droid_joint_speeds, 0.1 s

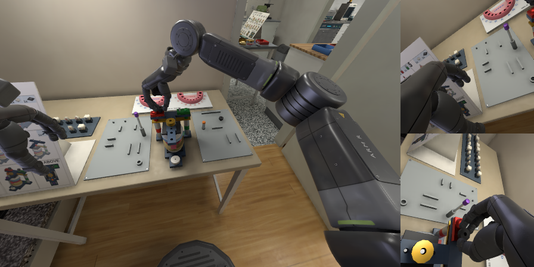R joints 110 19 -79 76 102 -70 -11, 565 31 979, -1 -1 -100, 35 94 -1, 14, tips 15 32 124, 23 62 125, 6 61 125, -10 40 63, -21 39 57. L joints 147 67 -100 135 89 -92 76, 393 248 1013, 1 0 -100, -99 -17 -1, 74, tips 15 -2 124, 24 -91 126, 7 -92 125, -10 -40 66, -21 -39 59. Torso joints 169. Base. Camera 171 -17 1249, 67 -16 -72, -20 -98 4

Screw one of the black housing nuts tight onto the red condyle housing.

[0.49, -0.02, -0.61, 0.54, -0.88, 0.05, 2.55, 1.00, 0.000, 0.000, 0.000, 0.000, 0.000, 0.000, 0.000, 0.000, 0.000, 0.000, 0.000, -0.013, 0.005, 0.000, -0.023, 0.00, 0.00, 0.00, 0.00, 0.00, 0.00, 0.00, 0.22, 0.000, 0.000, 0.000, 0.000, 0.000, 0.000, 0.000, 0.000, 0.000, 0.000, 0.000, 0.000, 0.000, 0.000, 0.000, 0.000, 0.000, 0.000, 0.00]
